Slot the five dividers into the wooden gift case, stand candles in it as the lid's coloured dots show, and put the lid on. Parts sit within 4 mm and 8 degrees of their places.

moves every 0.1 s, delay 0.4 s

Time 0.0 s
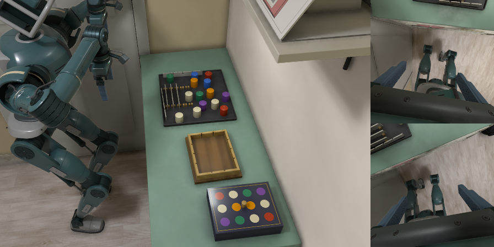C545 R428692491500600500502500400110e409649419 L414683557500600501501501400110e421657626

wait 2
L502500498500502500500
L506501495499505501500
L511502492498507501500e503503497
L515503490497510501500e504504496
L518504487497513501500e506505493
L522506485497515501500e507505491
L526508484497517501500e508507490
L529511484496519501500e509510490
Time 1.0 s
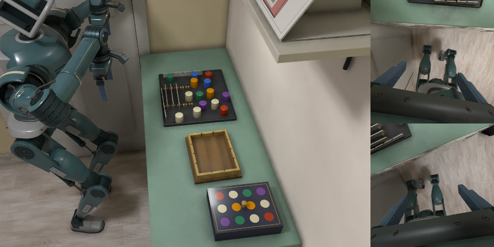C545 R428692491500600500502500400110e409649419 L417684555499600499493499400110e422658624

L532514484496521500500e509510489
L534517484497522498500e509510488
L535519485497522498500e509511486
L537522486498522497500e509514486
L536525489499522497500e508513487
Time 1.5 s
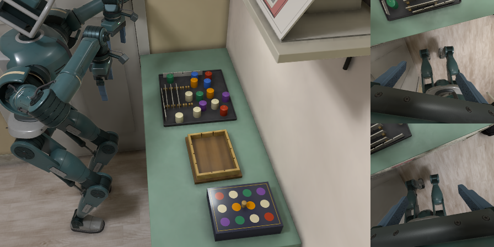C545 R428692491500600500502500400110e409649419 L429688547495600494465492407110e426662620

L535527491499523497500e507512487
L533528493500522496500e506511488
L531528495501521496500
L528526497502520496500
L525526499502519497500
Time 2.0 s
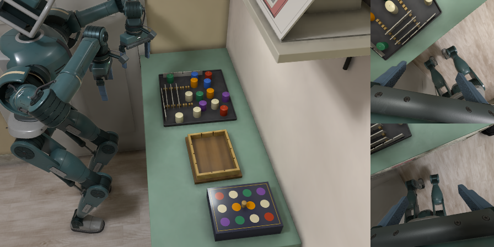C545 R428692491500600500502500400110e409649419 L451700539495600492426490433110e432670611

L521523500503517497500
L518520501503514497500
L514516501502511498500
L510513501502509499500
L506508501501506499500
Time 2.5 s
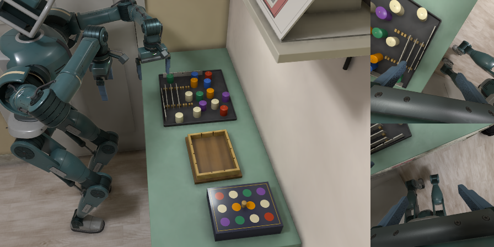C545 R428692491500600500502500400110e409649419 L467715538497600496406496466110e435676604

L503503501
hold
L500500500
hold
hold
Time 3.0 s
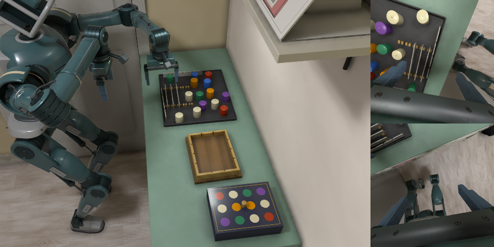C545 R428692491500600500502500400110e409649419 L473722538500600500401500483110e436679602

L500503500500500500460
L500506500500500500460
L500512500500500500460
L499517500500500500460
L499520499500500500460
L499519499500500500460
L499519500500500499460
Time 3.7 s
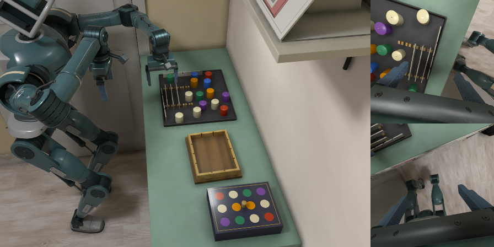C545 R428692491500600500502500400110e409649419 L473724538500600500401500483093e436680603

L500519500501500499460
L500519500501500500460
L499518499
L499514500
L500508500
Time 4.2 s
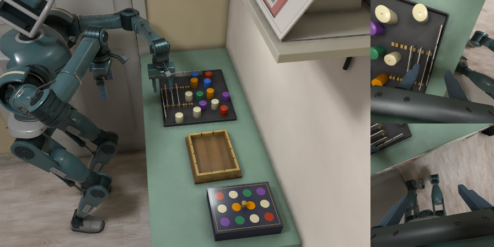C545 R428692491500600500502500400110e409649419 L473734538500600500401500483052e436685603

hold
hold
hold
L499505500e500500500
L499510499499501500500e500503500
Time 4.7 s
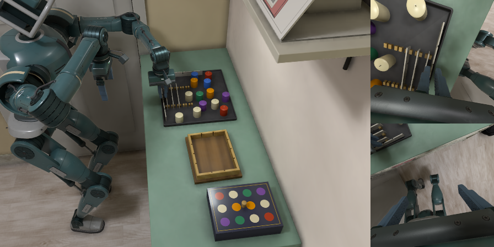C545 R428692491500600500502500400110e409649419 L473742538500600501401500483012e435689603

L500515499e499507501
L500518500500500500500e499508500
L500516500e500505498
L500513500e500506498
L499512500
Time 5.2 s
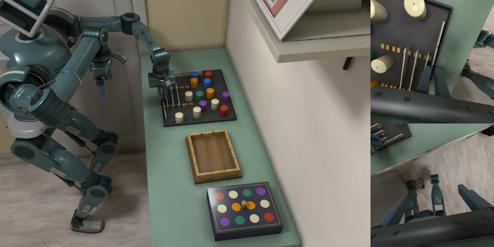C545 R428692491500600500502500400110e410649419 L473745538500600500401500484012e435690603

L499514500500500501489
hold
hold
hold
L500499500
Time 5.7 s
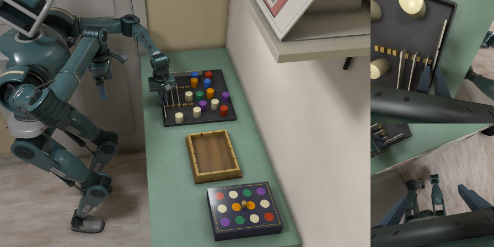C545 R428692491500600500502500400110e409649419 L473750538502600500401502484012e435693603

L500491500
L500482500
L500473500
L500470501
L500478509500499500500
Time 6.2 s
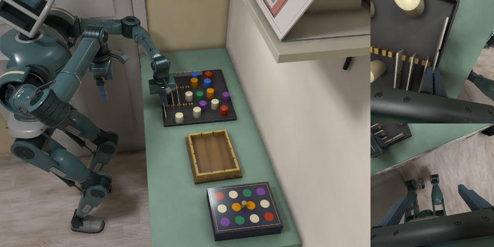C545 R428692491500600500502500400110e409649419 L473753538500600500401500484002e435693602

L500488520500497500500
L501494539500494501500e490495533
L501496555500492501500e484494545
L500498561500491500500
L499500563500491500500
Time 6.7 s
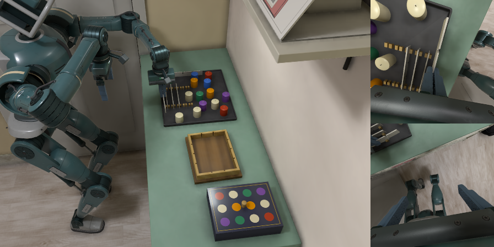C545 R428692491500600500502500400110e409649419 L472740541501600500402501482002e434688607

L499500563501491500500
L500501562501491500500
L500501562500491500500
L499500501500500500500
hold
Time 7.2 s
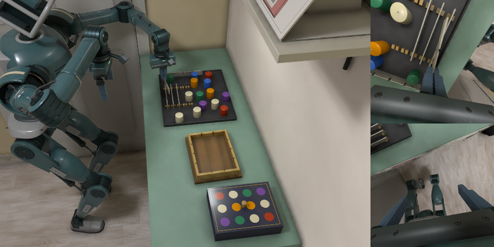C545 R428692491500600500502500400110e409649419 L472738568501600499405500469002e425686627

hold
hold
hold
hold
B501498498
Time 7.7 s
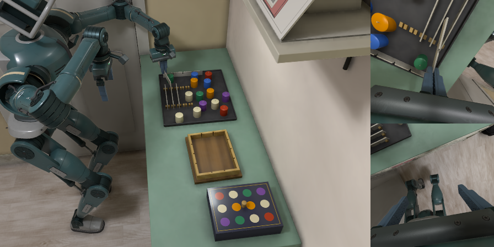C545 R428693491500600500502500400110e409649419 L471739578500600500407500464002e421687633

B504494496
B507489493
B509484490
B511480487
B514477485
B516474483
B517471481
